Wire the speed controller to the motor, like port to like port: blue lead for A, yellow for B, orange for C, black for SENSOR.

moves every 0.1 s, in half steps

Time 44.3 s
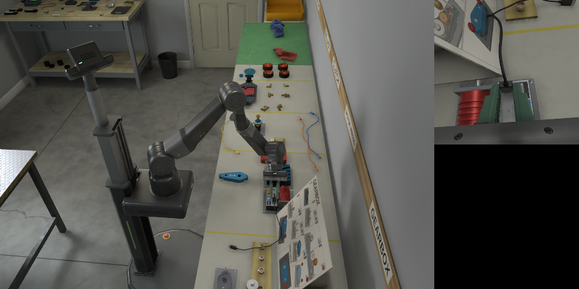C539 R554820540491570429401501513017e510702581

R497512500
R497516500
R498520499
R498522499
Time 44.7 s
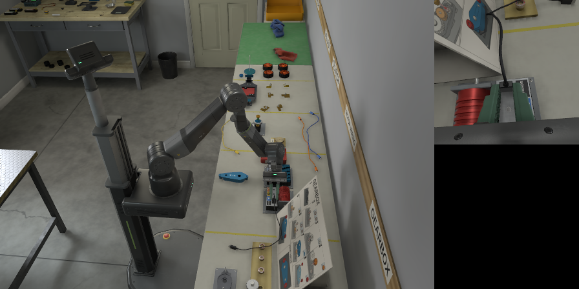C539 R554822540491569428401502513017e511704581

R500524497
R497524497
R497522497
hold
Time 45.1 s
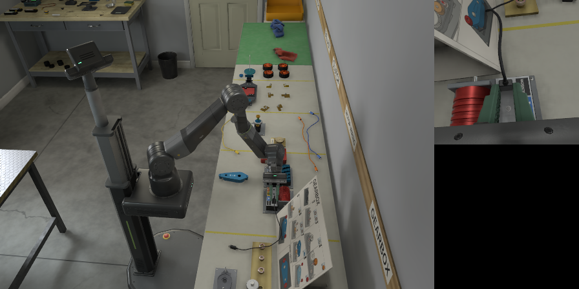C539 R554824540491569428401501513016e512706582

R497508497
R497500497
R497492497
R498486499
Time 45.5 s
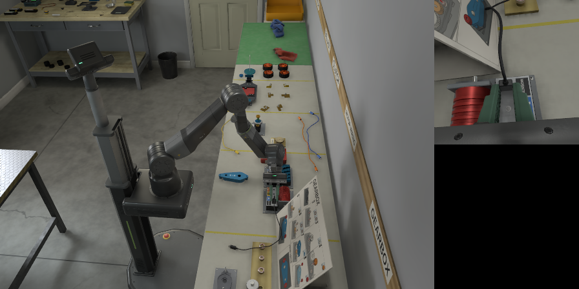C539 R554824540491571430401501513016e511705581

hold
R498486499
hold
hold
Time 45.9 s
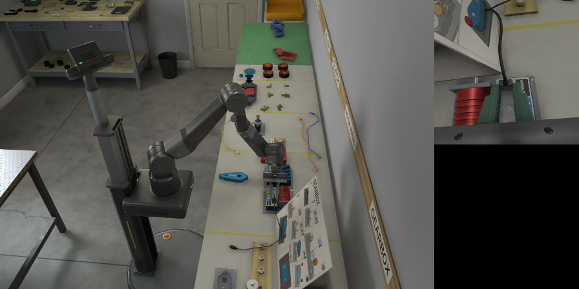C539 R554822540491571430401501513016e511704581

R498504499
R498520499
R498526499
R498528499
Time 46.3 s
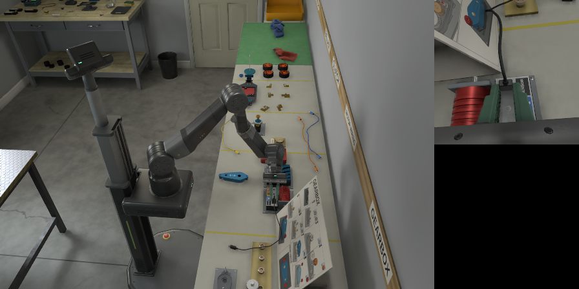C539 R554824540491569428401502513017e512706582

R498524496
R497522497
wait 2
R497514497
R497508497
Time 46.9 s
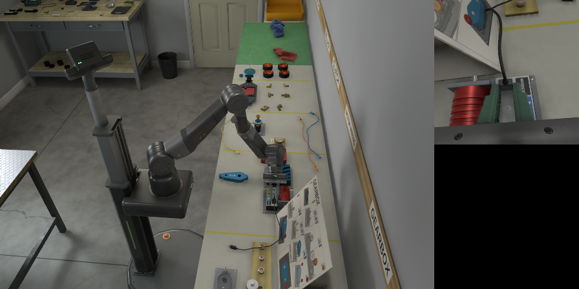C539 R554824540491569428401501513016e512706582

R498504496
R497502497503500500510
R498500499501500498506
hold
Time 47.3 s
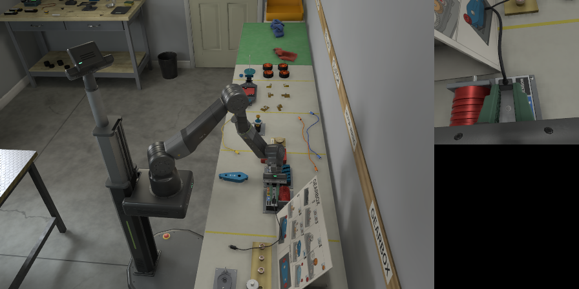C539 R554824540491570429401501514016e512706581

hold
R503498500
R501484511
R501464527
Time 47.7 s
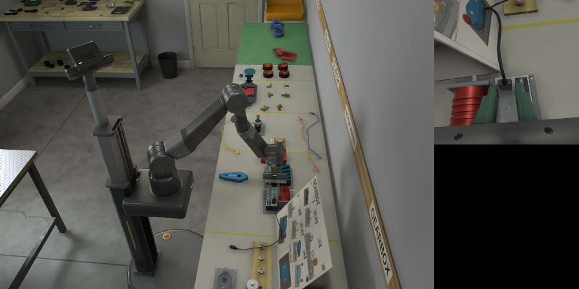C539 R554823541491570429401502514022e511705582

R500444547502498501500
R493434556503494503518
R485434563514478509500
R478442562525460513500
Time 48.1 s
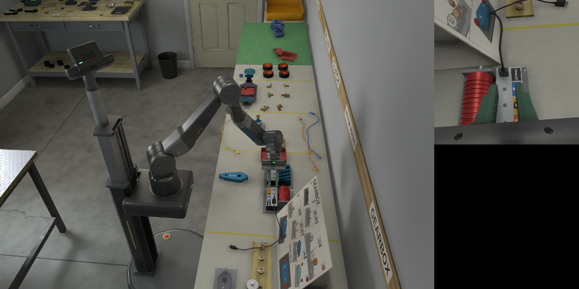C539 R553811552495573432400498506022e501695586

R476452558531448515500
R477462556533444514500
R480470556532444511500
R481474554529444509500
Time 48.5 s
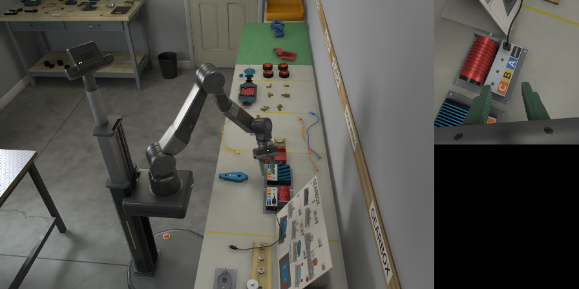C539 R549802565510587451407492465040e485681585

R480476553526442506500
R480480553525440505500
R480482553523438503500
R480486553520438501500
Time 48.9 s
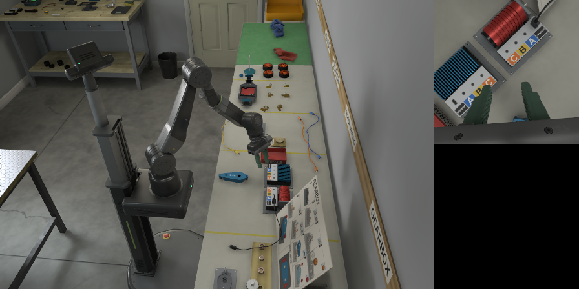C539 R545798577523594476431499427040e473673581

R477488553516438500500
R477490553511436499500
R477492553508434496500
R475494552505434497500
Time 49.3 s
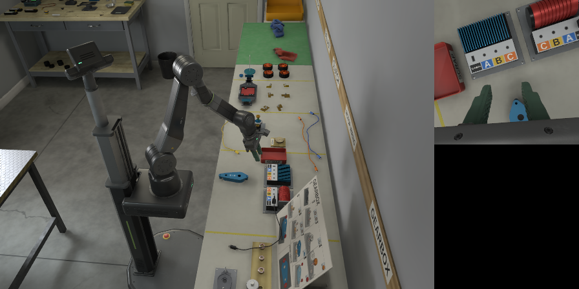C539 R540796589531595498472507404040e465669580

R475496552501436496500
R475498552497436495500
R475500549491436495500
R473500548487436494500
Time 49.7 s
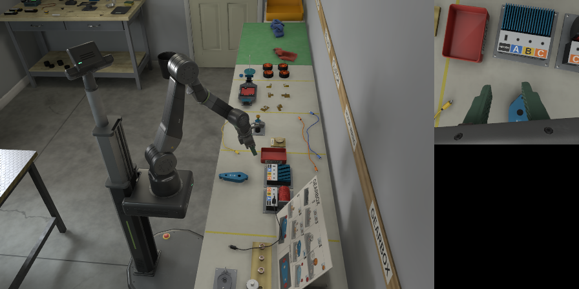C539 R535795600532594510519504402040e461667581

R475500546481436495500
R475498546478438495500
R474500544475440495500
R476502542473442496500
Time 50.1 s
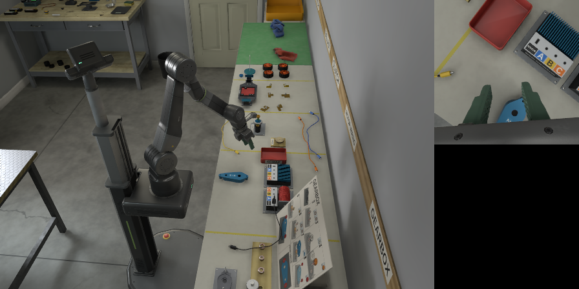C539 R530795610531595510561488421040e458667585

R475502539468444497500
R477504541466446498500
R477506538464448499500
R478508536460450501500
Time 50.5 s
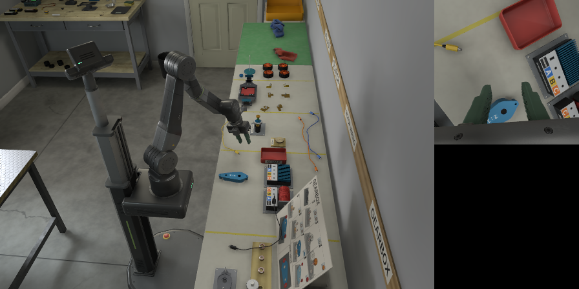C539 R525796619531595498586472457040e457669592

R478510536459450500500
R478512536457450501500
R479512535456452503500
R479514535455454504500
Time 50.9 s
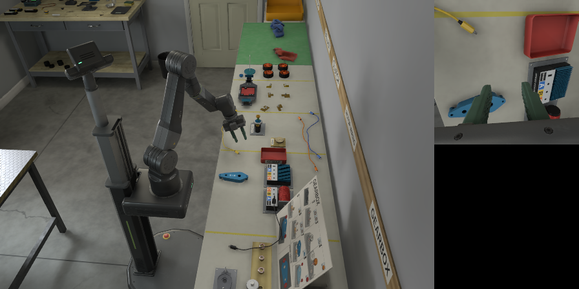C539 R520799627534592480594466502040e457673603

R479518535455456504500
R479522535452458505500
R478524536451458506500
R478526539452460507500
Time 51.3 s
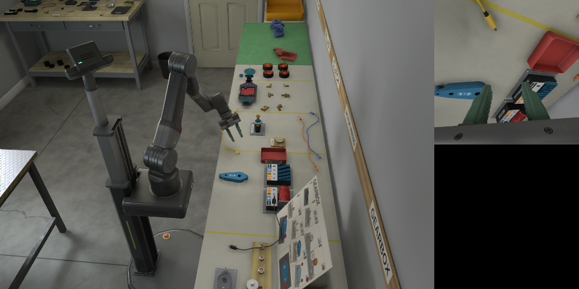C539 R516803635540582460588478542040e457681618

R478530539455462507500
R478534539460466508500
R478538542474476507500
R478538542486486504500
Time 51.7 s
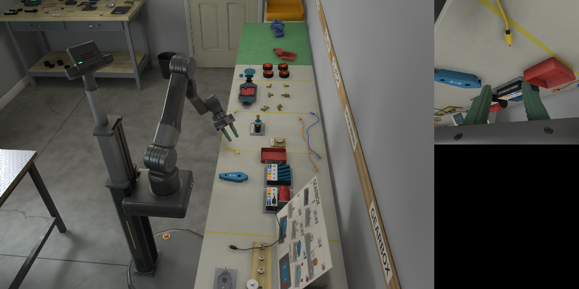C539 R511811644547572448575498566040e455693633

R482530534
R485522524
R491512511500500500500
hold
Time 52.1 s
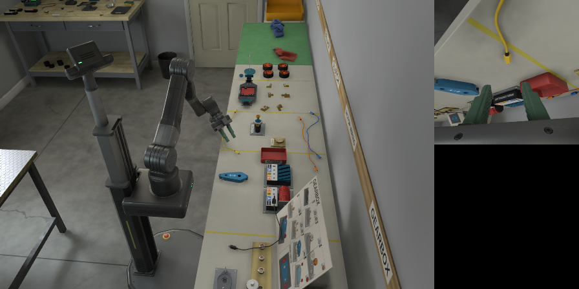C539 R508816650548570448574500568040e453698639

hold
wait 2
R501500498
R503500497
hold
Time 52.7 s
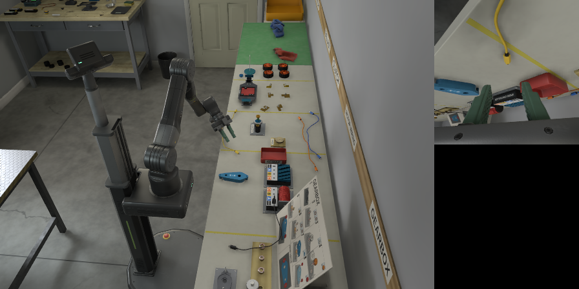C539 R509816650548571448574500568040e453698639

hold
hold
R506514492500500500489
R514532486500498500500
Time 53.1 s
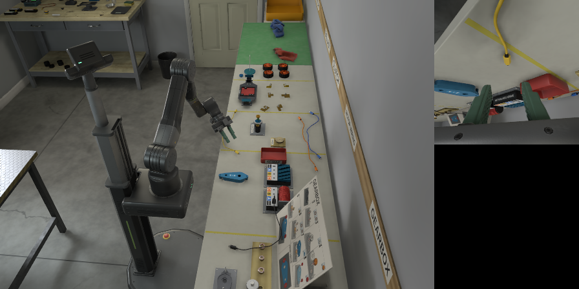C539 R510818649548571448574500568040e454699639

R522550479
R523556478503498500500
R521554478
R514548483
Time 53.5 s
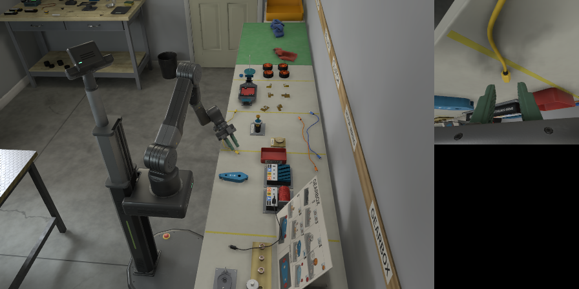C539 R514830645548571449573500569029e460706643

R509536489500498500500
R506524492
R502510494
hold
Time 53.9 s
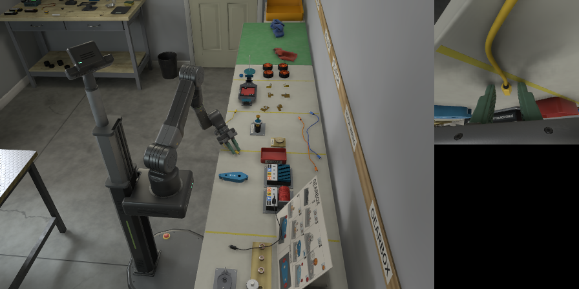C539 R515834644549571449572500569029e463710645

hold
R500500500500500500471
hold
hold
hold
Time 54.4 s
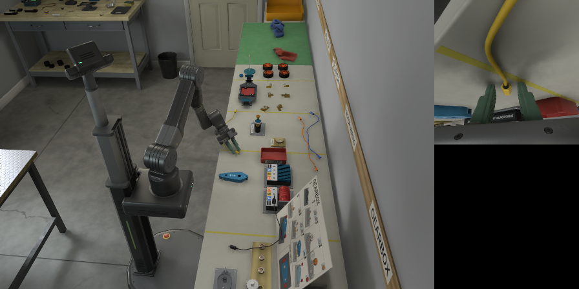C539 R515834644549571449572500569026e463710645

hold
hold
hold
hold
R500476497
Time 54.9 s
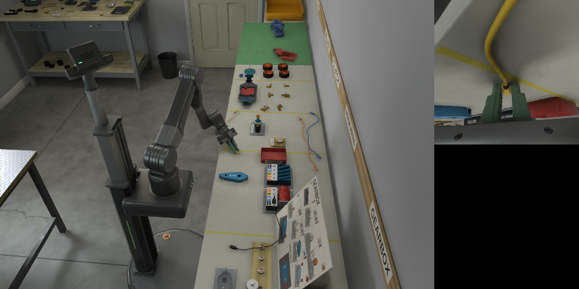C539 R515834644549571449572500569012e463710645

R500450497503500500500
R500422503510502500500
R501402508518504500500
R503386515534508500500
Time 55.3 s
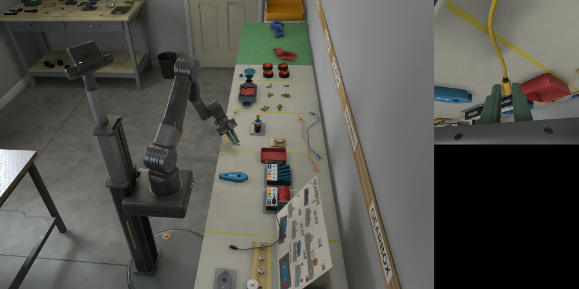C539 R516816645548576456574493567014e459697636

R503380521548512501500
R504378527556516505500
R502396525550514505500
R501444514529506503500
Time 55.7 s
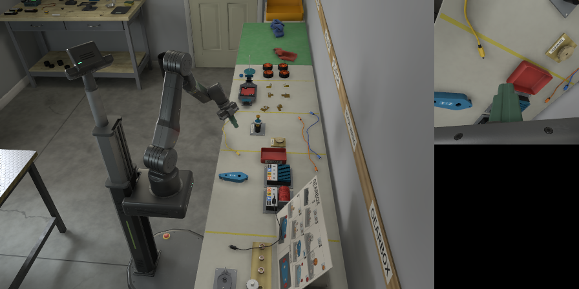C539 R516793651543588482580472553000e452677613

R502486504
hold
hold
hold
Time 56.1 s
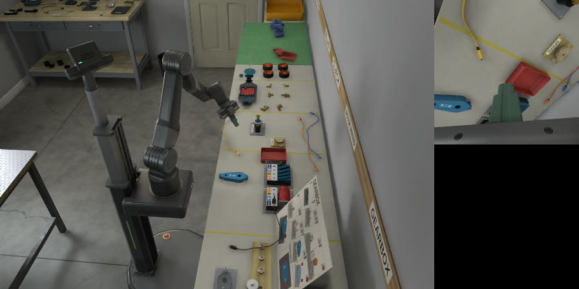C539 R517793651543589482580472553000e451676611

R495514496493500499500
R491532495484500500540
R489548494472500500500
R489554491464500499500
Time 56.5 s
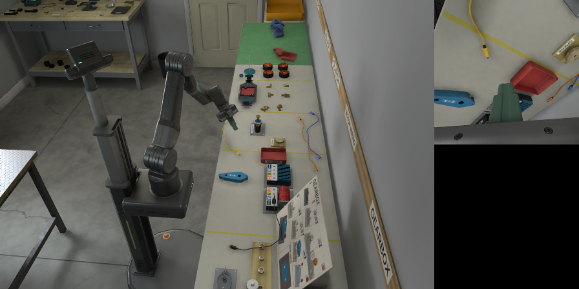C539 R515801650543585469580480557000e453680618

R486556491462502499500
R486552489462502499500
R486546491467500502500
R489542494475500502500
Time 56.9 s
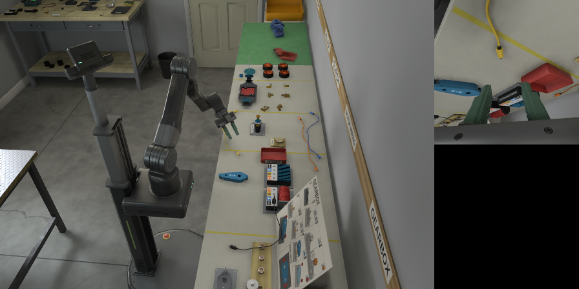C539 R512812649542575448580496560040e456693633

R491534495484500500500
R493524496490500500500
R497512497
R500504497
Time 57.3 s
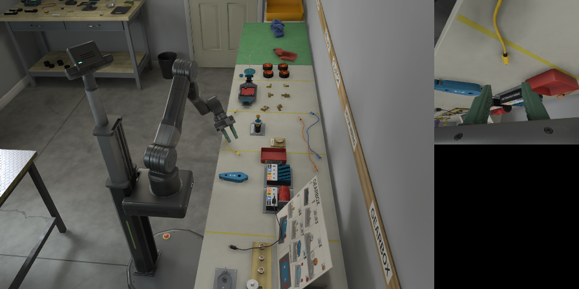C539 R511816648542571443580500560040e456700639

hold
hold
R505514491500500500490
R511532483
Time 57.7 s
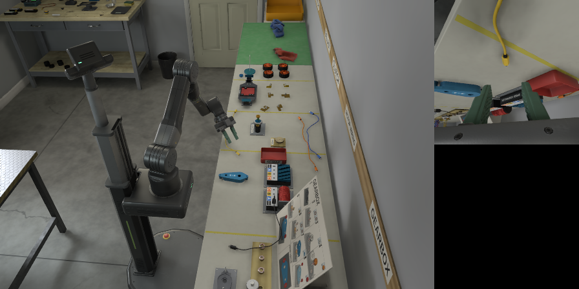C539 R512818647542571443580500560040e457700639

R518550476
R520556473500502500500
R518556476
R512548479500500500500
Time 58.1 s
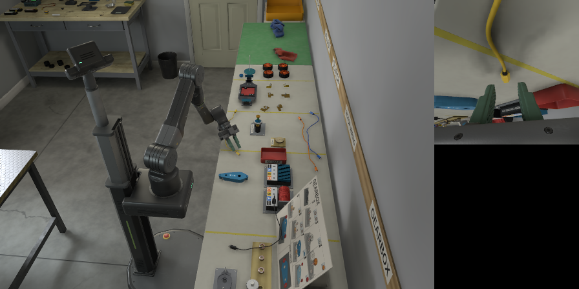C539 R516830643541571443581500559030e463707643

R507536485
R505524491
R501512496
hold
R498502499500500500470
hold
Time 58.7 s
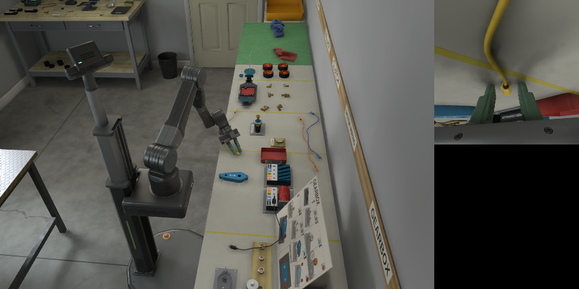C539 R517834641542570443581500559030e465711644

hold
hold
hold
hold
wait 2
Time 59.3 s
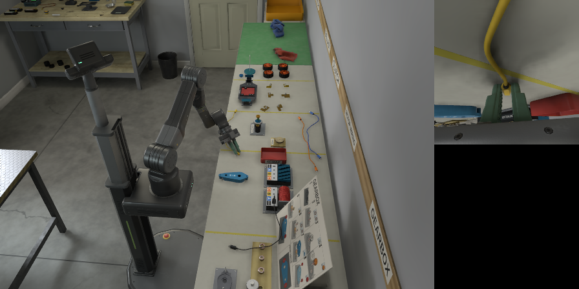C539 R517834641542570443581500559012e465711644

R500480497
R500452497503500500500
R500420503510502498500
R501402508518504497500
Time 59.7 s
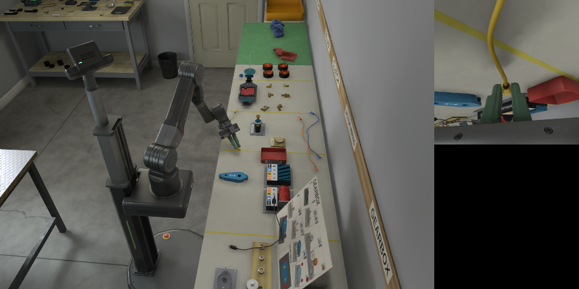C539 R517823642542573446581496558012e463704640

R502388517534506497500
R502382523548510498500
R501378527558512502500
R503378531563514503500
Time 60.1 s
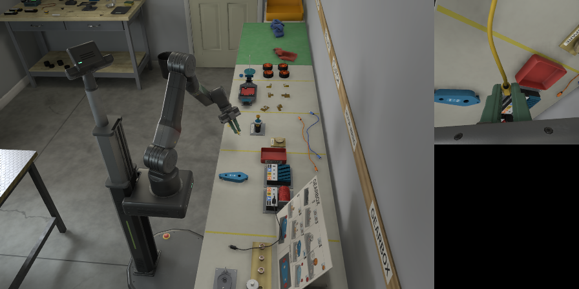C539 R517797647539588473585476547012e456681619

R503378534563518505500
R504376537560522508500
R502376535555524512500
R503374531551526514500
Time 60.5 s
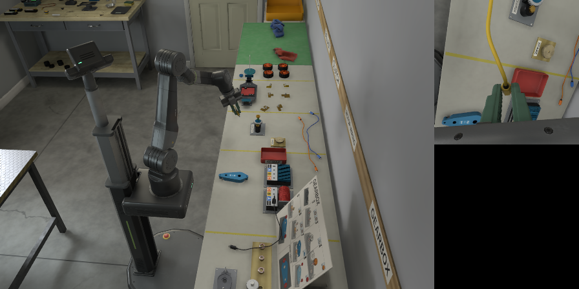C539 R518771655532595507593468519012e447668596

R503374528543528514500
R502372525536530516500
R502374523526532516500
R503372515520534514500
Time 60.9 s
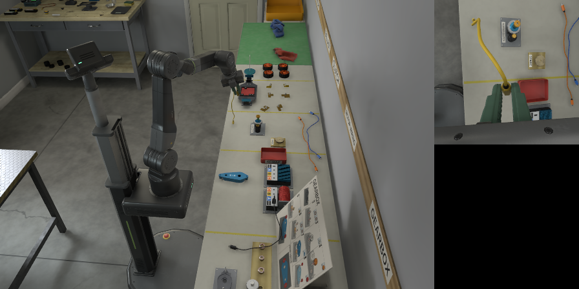C539 R519744660525594523597477490012e442663584

R502374501512534510500
R502380478508536506500
R501414436506538499500
R500450396507538495500
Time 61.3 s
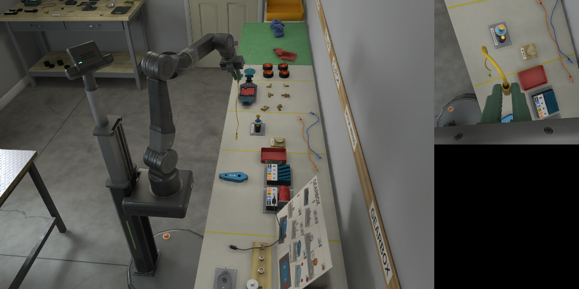C539 R519722652529593522591481463012e437662577

R499484375509538489500
R499512372510536488500
R500540383517532486500
R503562399523530485500
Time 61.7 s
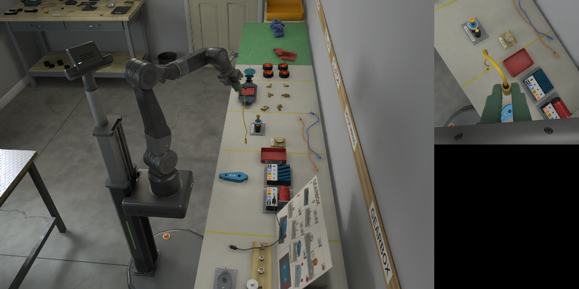C539 R519727627543587524577479439012e424660559

R507588423529526487500
R512606448533524488500
R519614461536520491500
R524610465535514492500
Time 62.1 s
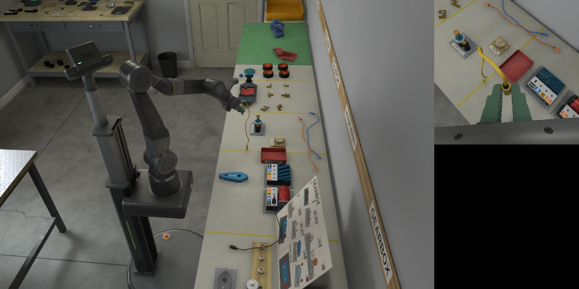C539 R522749616553577536564491424012e419660555

R526590459526510493500
R526568456517506496500
R524558455511504499500
R528556448507504501500
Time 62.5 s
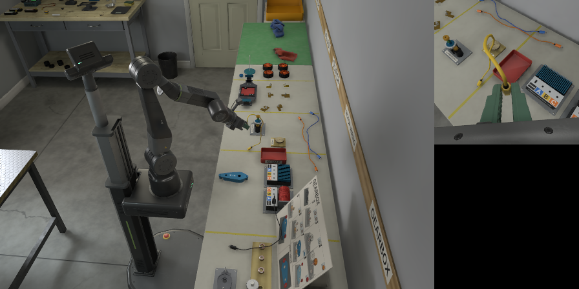C539 R528764606557570543560499420012e427660562

R534556437
R539556428
R545560418500498500500
R548562407
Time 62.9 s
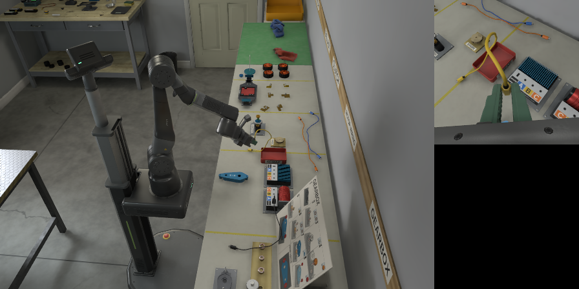C539 R536777590557570543560500420012e442661564

R550564401
R550564401
R551568404
R547572409
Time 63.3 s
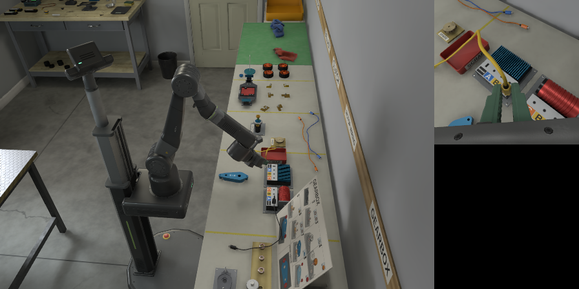C539 R548792569557570543560500420012e466667557

R541574419
R532574433
R522568451
R515558466
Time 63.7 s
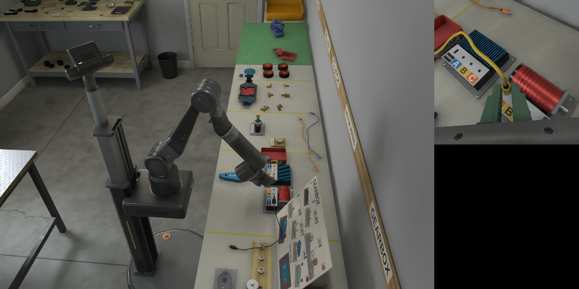C539 R554807556557570543560500420012e484678545

R511544478
R506530487
R501514496
hold
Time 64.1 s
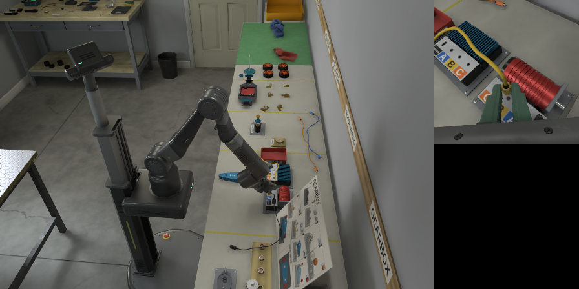C539 R556813553557570543560500420012e490683541

R497498500
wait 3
R497498503
hold
hold
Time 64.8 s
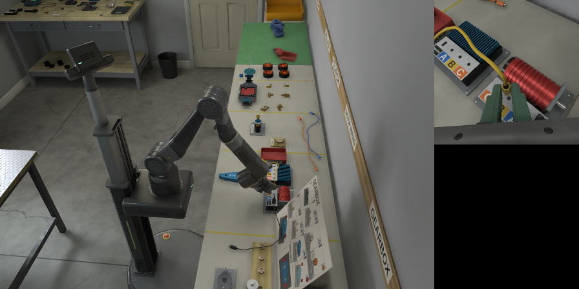C539 R556813553557570543560500420012e490683541

R499500502
R497510500
R497522500
R497526500
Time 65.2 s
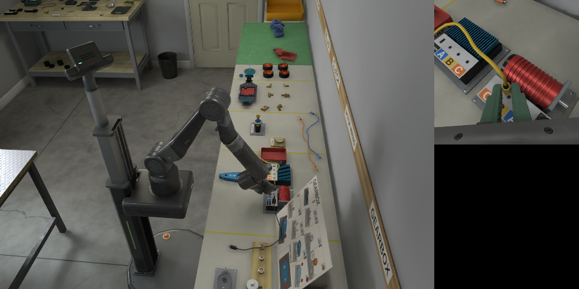C539 R555816553557570543560500420012e492685540

R498522499
R497516500
R497514500
R497512500
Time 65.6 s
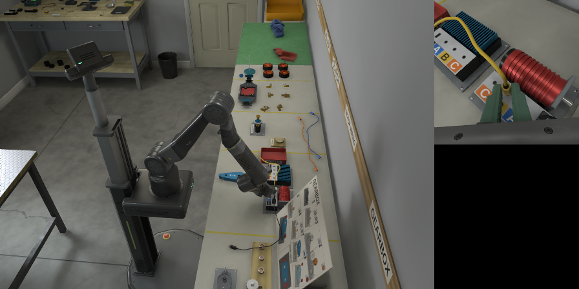C539 R555820553557570543560500420012e495688539

R497512500
R499514502
R499516502
R499520502
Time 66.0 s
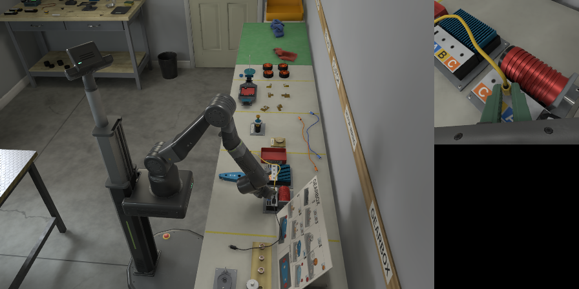C539 R555822553558569544560500420012e497690537

R499522502
R499526502
R497524500
R497526500
